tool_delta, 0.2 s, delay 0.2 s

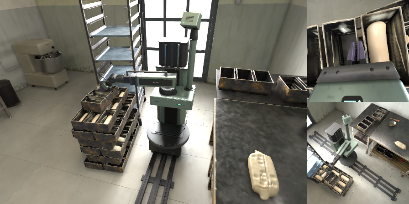R -491 776 1428, -70 68 21, 29 0 96, 4. Camera 1484, -2 54 84, 100 3 0

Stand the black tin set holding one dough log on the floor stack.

R503498499500503500511
